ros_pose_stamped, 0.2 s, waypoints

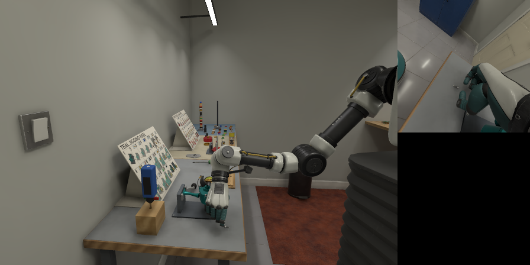R 537 -197 819, 0 0 -100, 30 95 0, 9, tips 17 30 106, 18 64 108, 6 44 74, -10 40 66, -21 39 60. Base. Camera 699 507 1300, -12 -97 -21, -99 12 -2
pose: {position: {x: 0.5367, y: -0.1974, z: 0.8187}, orientation: {x: 0.152, y: 0.988, z: 0.002, w: 0.000}}
gripper: {position: 0.0087}
thumb: {thumb_x: 0.0171, thumb_y: 0.0300, thumb_z: 0.1059}
index: {index_x: 0.0178, index_y: 0.0637, index_z: 0.1078}
middle: {middle_x: 0.0063, middle_y: 0.0437, middle_z: 0.0743}
ring: {ring_x: -0.0104, ring_y: 0.0401, ring_z: 0.0658}
little: {little_x: -0.0213, little_y: 0.0393, little_z: 0.0597}
base: {forward: 0.0000, left: 0.0000, turn_left: 0.000}

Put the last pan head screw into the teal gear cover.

pose: {position: {x: 0.5326, y: -0.1934, z: 0.8089}, orientation: {x: 0.113, y: 0.994, z: -0.001, w: -0.003}}
gripper: {position: 0.0094}
thumb: {thumb_x: 0.0172, thumb_y: 0.0293, thumb_z: 0.1062}
index: {index_x: 0.0173, index_y: 0.0640, index_z: 0.1081}
middle: {middle_x: 0.0065, middle_y: 0.0430, middle_z: 0.0739}
ring: {ring_x: -0.0105, ring_y: 0.0402, ring_z: 0.0657}
little: {little_x: -0.0205, little_y: 0.0393, little_z: 0.0595}
base: {forward: 0.0001, left: -0.0002, turn_left: 0.000}
